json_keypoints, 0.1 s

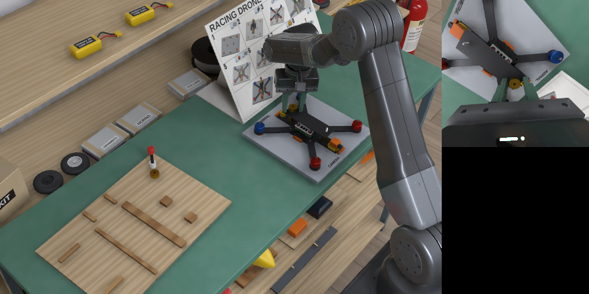R 594 -254 930, 0 0 -100, 68 73 0, 33. Base. Camera -73 733 2004, 47 -50 -73, -72 -70 1
{"arm": {"points": [594.2, -253.5, 1050.2, 576.4, -273.0, 930.1, 612.5, -234.0, 930.2]}, "base": [0.0, 0.0, 0.000]}

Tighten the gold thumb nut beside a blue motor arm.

{"arm": {"points": [593.6, -253.6, 1050.3, 587.0, -260.9, 930.3, 600.7, -246.1, 930.4]}, "base": [0.1, 0.2, 0.000]}
